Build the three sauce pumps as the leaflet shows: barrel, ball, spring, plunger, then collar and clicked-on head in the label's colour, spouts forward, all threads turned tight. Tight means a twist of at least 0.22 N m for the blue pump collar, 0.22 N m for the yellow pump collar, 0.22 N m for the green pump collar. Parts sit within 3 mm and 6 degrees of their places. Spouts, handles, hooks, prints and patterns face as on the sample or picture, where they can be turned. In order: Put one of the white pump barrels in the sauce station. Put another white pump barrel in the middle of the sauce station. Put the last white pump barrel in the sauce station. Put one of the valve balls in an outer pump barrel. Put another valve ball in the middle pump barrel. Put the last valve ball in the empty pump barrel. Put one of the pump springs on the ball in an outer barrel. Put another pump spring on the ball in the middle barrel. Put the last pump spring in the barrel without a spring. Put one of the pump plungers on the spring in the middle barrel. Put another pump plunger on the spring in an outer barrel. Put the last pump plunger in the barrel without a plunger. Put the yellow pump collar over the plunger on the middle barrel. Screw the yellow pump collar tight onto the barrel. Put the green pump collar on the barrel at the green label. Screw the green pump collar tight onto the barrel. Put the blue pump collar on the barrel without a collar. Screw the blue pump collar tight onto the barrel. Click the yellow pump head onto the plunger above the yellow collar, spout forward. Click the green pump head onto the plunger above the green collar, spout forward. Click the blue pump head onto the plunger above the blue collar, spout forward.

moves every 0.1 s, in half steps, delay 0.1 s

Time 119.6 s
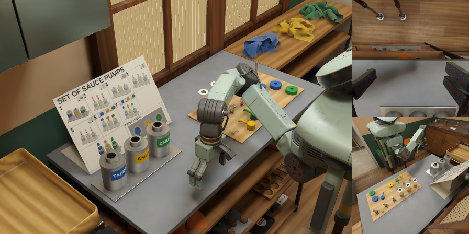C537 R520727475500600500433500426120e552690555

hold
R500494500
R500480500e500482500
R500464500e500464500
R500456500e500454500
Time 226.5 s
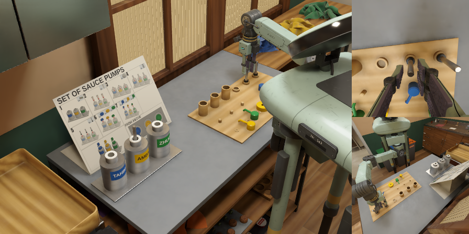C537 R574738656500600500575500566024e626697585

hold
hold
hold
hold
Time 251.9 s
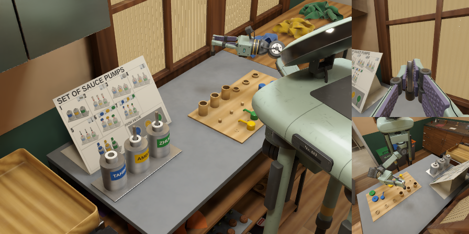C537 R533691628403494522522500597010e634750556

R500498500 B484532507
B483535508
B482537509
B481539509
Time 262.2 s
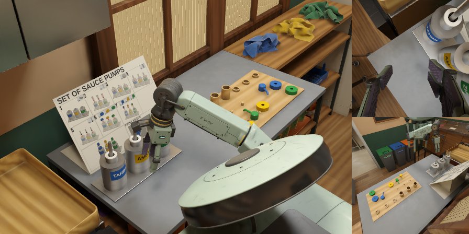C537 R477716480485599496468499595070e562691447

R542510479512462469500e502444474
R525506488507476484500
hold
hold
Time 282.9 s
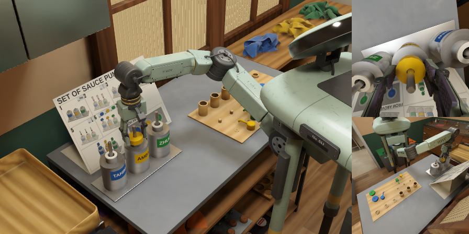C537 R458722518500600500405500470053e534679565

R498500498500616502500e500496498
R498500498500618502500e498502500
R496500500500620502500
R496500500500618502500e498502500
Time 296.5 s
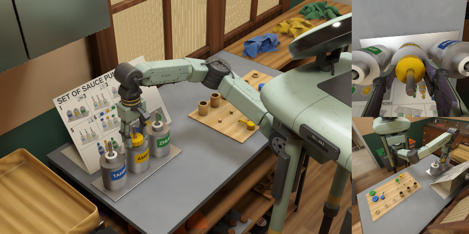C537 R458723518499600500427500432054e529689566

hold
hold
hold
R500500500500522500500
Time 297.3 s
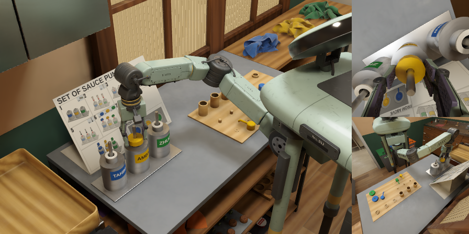C537 R458723518500600500401500490053e531685566

R498500498500622500500
R498500498500624502500
R496500498500622502500
R496500498500624502500e506486496
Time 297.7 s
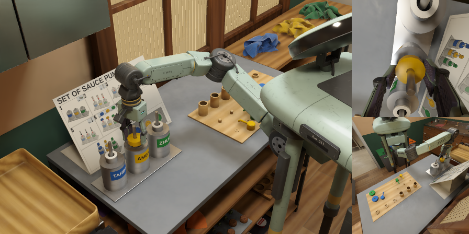C537 R459723518500600500429500570053e534679565

R496502500500624502500e502496498
R494502500500610502504e500502500
R494500500500590502500e496508502
R494500500500570502500
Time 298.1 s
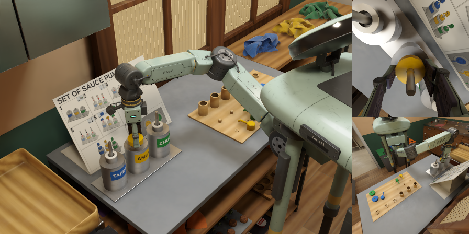C537 R459723518500600500500500600053e533680565

R494500502500550502500
R494500502500534502500
R494500502500524502500
R496500502500516502500
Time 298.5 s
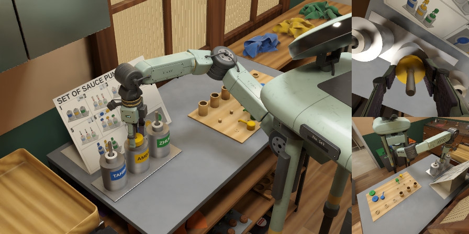C537 R458723518500600500528500596053e534678564

hold
hold
hold
hold
R498500500500510500500
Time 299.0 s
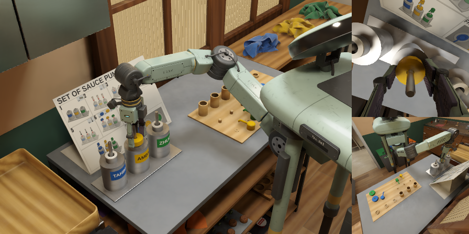C537 R458723518500600500530500595053e534678565

R498500500500518500500
R500502500500522500500
R500502500500522500500e498510504
R500502500500518500504e494518506
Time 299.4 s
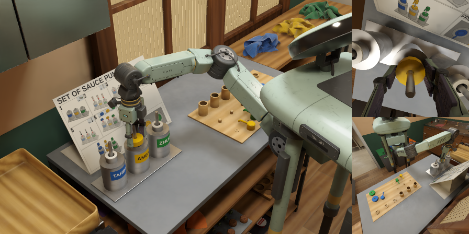C537 R458723518499600500542500591053e534678565

R500500500500496500500e502494498
hold
hold
hold
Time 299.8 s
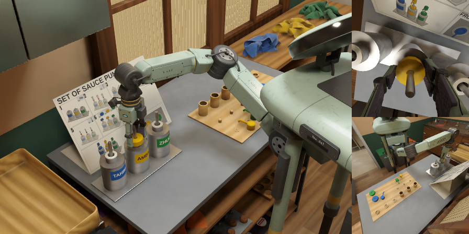C537 R458723518500600500542500591052e534677564

hold
R500500500500496500510
hold
hold
hold
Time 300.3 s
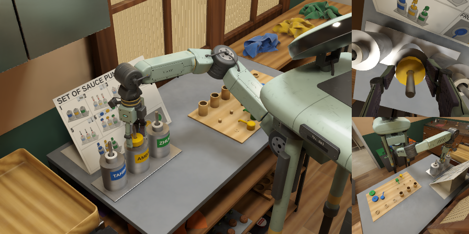C537 R458723518500600500541500591062e534677564

hold
hold
R504476498500500500507e496510502
R512452501e498506502
R526436506500498500500
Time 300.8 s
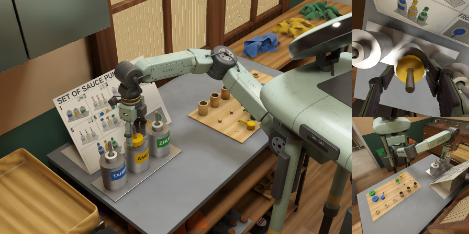C537 R459718518499600500540500591068e534678565

R541436515
R558440526500498500500
R572450537500498500500
R587462548
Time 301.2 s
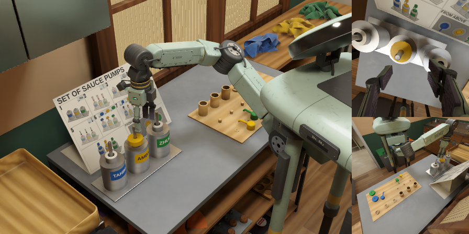C537 R470706523499600500539500592069e544673569

R598472559500496498500
R606484567e597512555
R608496569498496498500e605520553
R607504571e617516544
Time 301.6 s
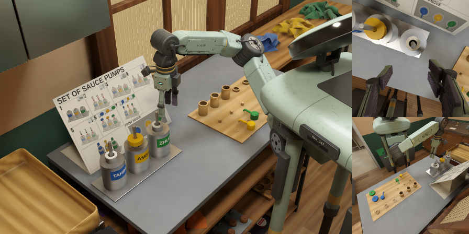C537 R491702536498600500537501593069e564674580

R609508574500498498500e620522538
R609512576500496498500
R607518575500496498500e621536524
R607522577e638518503
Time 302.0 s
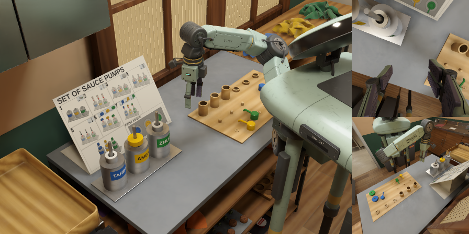C537 R514704551498600500535501594069e589680587

R605524575500498498500e646500482
R605526575500496498500e640506473
R605528575e635510463
R601528575500496498500e623514456
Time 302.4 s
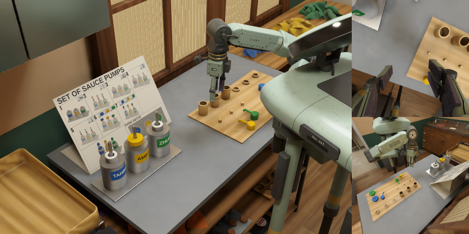C537 R536710567498600500533501594069e619682582

R601530575e616510446
R599532573500498498500e604506439
R601534577500498500500e597504432
R597534575500496500500e580512439
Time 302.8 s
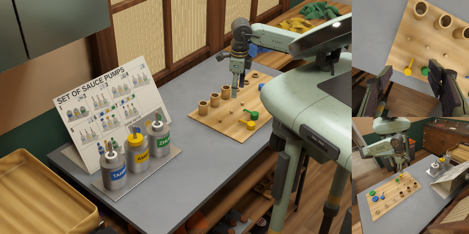C537 R557716583499600499531501595069e642684569

R597534575e568512442
R597536575502496498500e560514446
R599538577e549518453
R597540577500498500500e539508455
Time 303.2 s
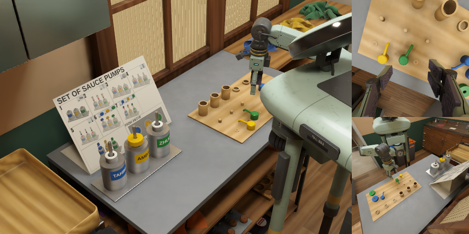C537 R577724598499600499529501596069e655688558

R597540577500498500500e533512464
R597540577502496498500
R597542577e519516481
R593544576502498500500e511504485
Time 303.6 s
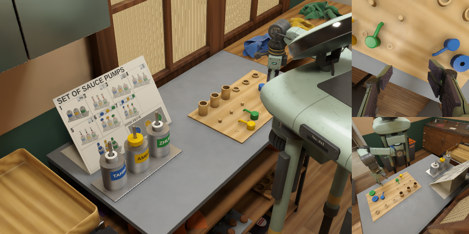C537 R598733614499600499527502596069e661692552

R595544577502498500500e509510493
R591544574502496498500
R587544572
R568538557
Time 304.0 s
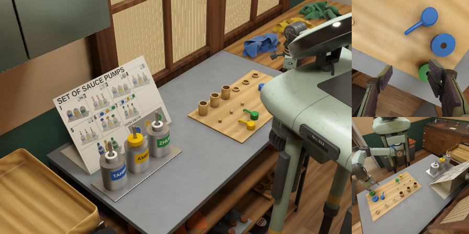C537 R618742629499600499525502597069e662695552

R545528539502498500500
R521516521
hold
R498500502500500498500
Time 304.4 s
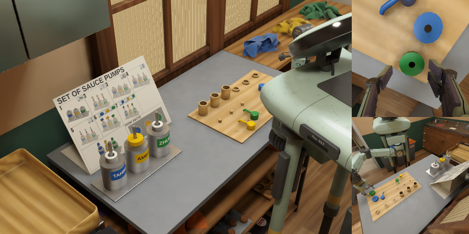C537 R624746634498600499524501597069e662698553

hold
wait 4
R498500500
hold
hold
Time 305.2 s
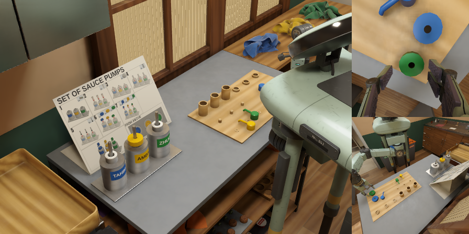C537 R624746634499600499524501597069e662698554

hold
R498512504502500498500
R496526506
R496532504
R498528502
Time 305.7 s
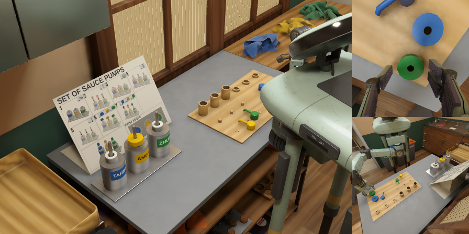C537 R623750635500600500524500597069e662700554

R500516500
R500506500
hold
hold
hold
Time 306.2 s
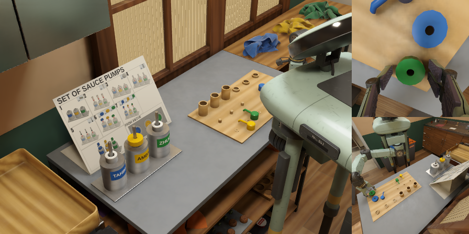C537 R623752635500600500524500597069e662701554

hold
hold
R502500500
hold
hold
hold
R500500500500500500478
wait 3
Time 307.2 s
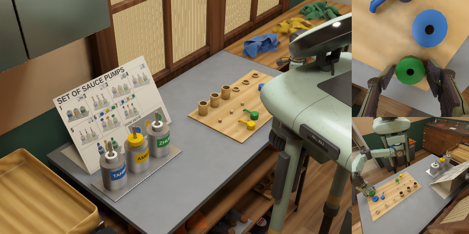C537 R623752635500600500524500597059e662701554

hold
hold
R500500500500500500493
R500500500500500500504
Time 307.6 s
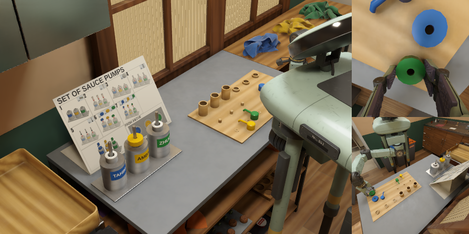C537 R623752635500600500524500597053e662701554

hold
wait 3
R493480485500498500500
R482460471500496500500
R455446449502486500500
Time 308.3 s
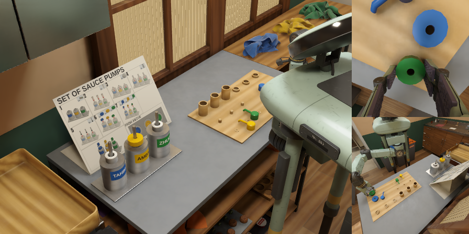C537 R622749633500600500523500597053e663699552

R428446433500472500500
R411446426498454500500
R403448423498438500500
R401454425498430500500
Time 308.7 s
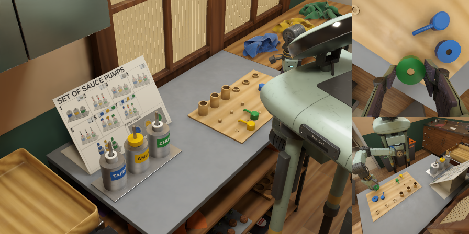C537 R607738620500600501498499600053e663693550

R399458427498426500500
R397460429498422500500
R398462433498424500500
R394460431498422502500e458460533
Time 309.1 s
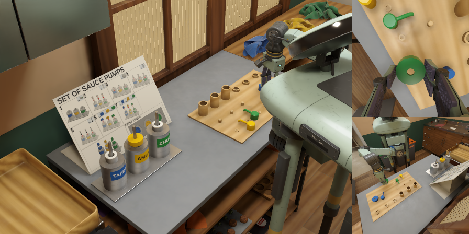C537 R586729605501600501448499585053e658690556

R392462431498422502500e450454535
R394464431498422500500
R392466433498422500500
R392466435498424500500
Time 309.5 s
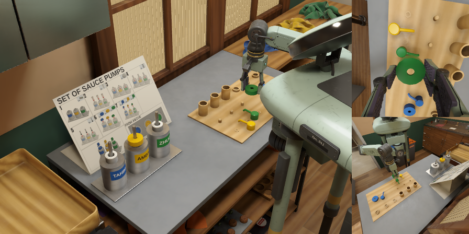C537 R565721590501600501411500545053e646683565

R390466432498422502500
R394468435500424502500e406484556
R392468435500424502500e394480551
R394470437500426500500e387482544
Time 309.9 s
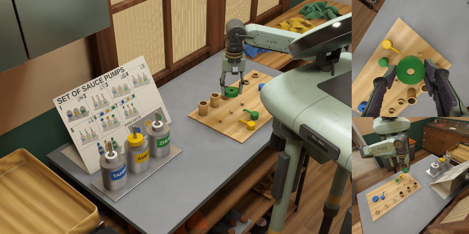C537 R542714576500600501400500490053e625679578

R392470437498424500500e377486540
R392472437500424500500
R390474434500424502500
R390476434500426502500
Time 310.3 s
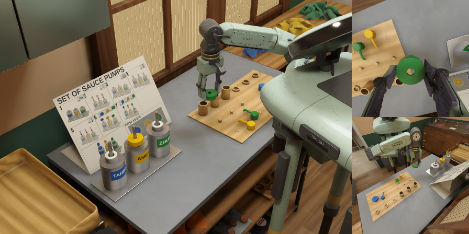C537 R519708563501600501421501439053e598677584

R394476437500426502500
R392478439500426500500e369494487
R390482436500424502500e369496475
R394488439500428502500
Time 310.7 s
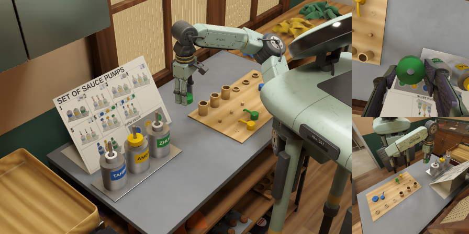C537 R496703549501600500464501407053e569676582

R403494445500434502500
R425504459500448502500
R452514473500464502500
R479512489500482502500
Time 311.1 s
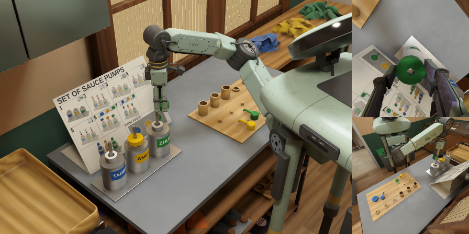C537 R478703539501600500507500400053e551678576

hold
R500502502
R500500502500500500500
hold
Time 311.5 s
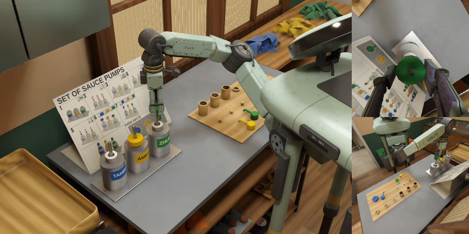C537 R477704538500600500512500401053e550679576

hold
R498512500
R498524502
R498536502
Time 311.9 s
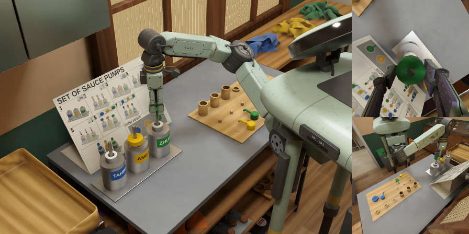C537 R476705538500600500512500401053e550680577

R498540502
R500546500
R500548502
R500542502
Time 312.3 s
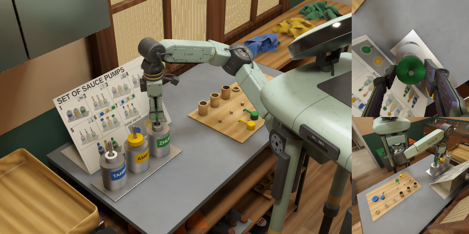C537 R476714538500600500512500401053e551685579

R500530502
R500518500
R500514498
R500512498
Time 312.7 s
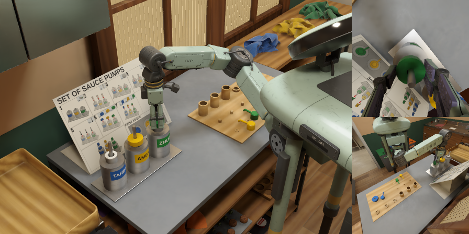C537 R476719538500600500512500401053e551687580

hold
hold
R500496500
R500480500
R500462498
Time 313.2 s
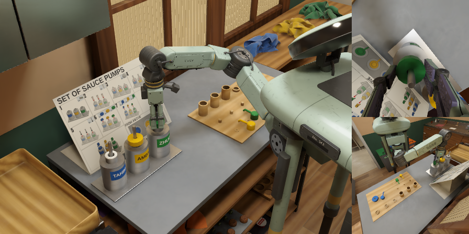C537 R476719538500600500512500401053e551686580

R500454498
R500456500
R500458500
R500458500
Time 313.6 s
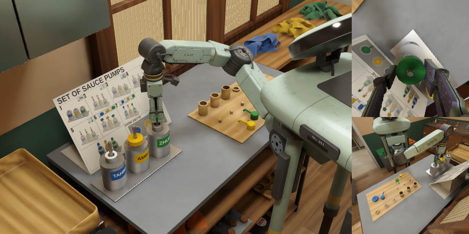C537 R476710538500600500512500401053e550682578

R500462498
R500478498
hold
hold
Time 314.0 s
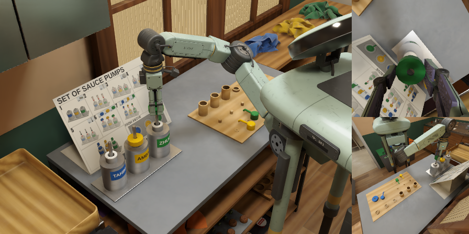C537 R476704538500600500512500401053e549679576

hold
hold
R502512500
R502524500
R502536502
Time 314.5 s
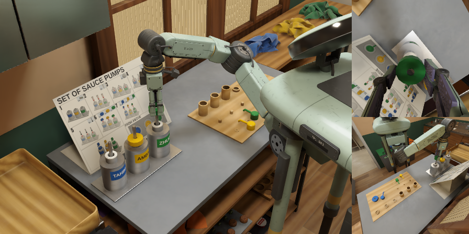C537 R476706538500600500512500401053e550680577

R500540502e507514511
R500546500
R500548500
R500540500
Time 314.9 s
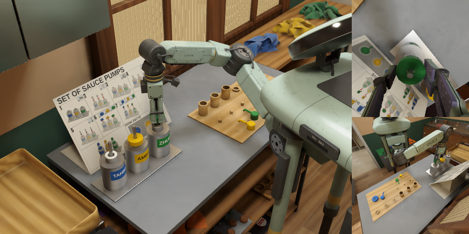C537 R476716538500600500512500401053e551684579

R500530500
R500520500
R500514500
R500508500
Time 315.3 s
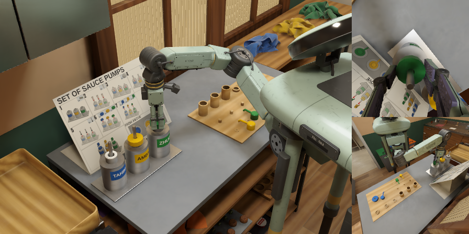C537 R476721538500600500512500401053e551687581

hold
hold
R500504500500550500506
R500504500500600500500
R502504500500622500500
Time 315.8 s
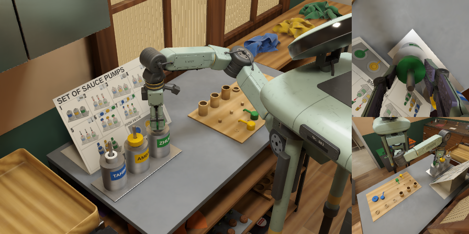C537 R476721538500600500489500401053e553684580

R502504498500626500500e521454487
R500504498500626500500e513474493
R500504498500626500500e506486496
R500504498500624500500e498504502
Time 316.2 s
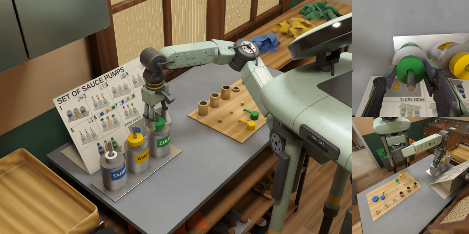C537 R477721538500600500416500446053e555678578

R500504498500624500500
R500504498500626500500e500500500
R500504496500626500500e500502500
R500504498500626500500e498506502
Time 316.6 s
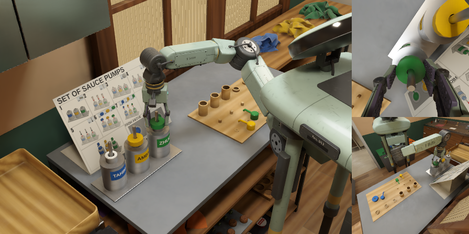C537 R477721538500600500405500532053e555678578

R498504498500624500500e498506502
R498504498500626500500e498500500
R498504498500624500500e498504502
R498504498500624500500e500496498
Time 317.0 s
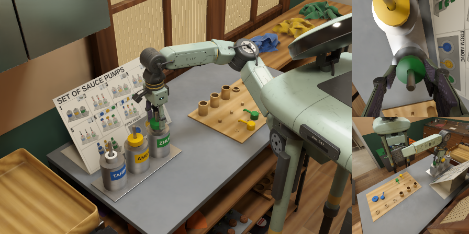C537 R477721538501600500466500594053e555678578

R498504498502624500500e498502500
R498504498502626500500e500498498
R498504498500626500500e498502500
R498504500500624500500e498502500
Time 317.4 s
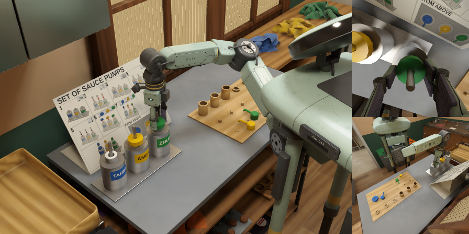C537 R477721538500600500552500586053e555678578

R498504500502626500500e498500500
R498504500502624500500e496506502
R498504500500624500500e498500500
R498504500500626500500e498500500
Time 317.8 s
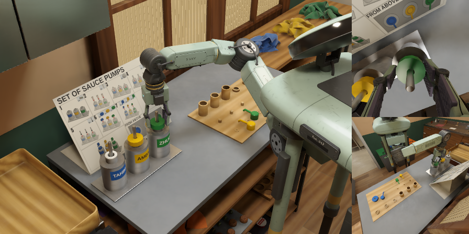C537 R476721538500600500599500512053e555678578

R498504500500616500500e500496498
R500504500500576500500
hold
hold
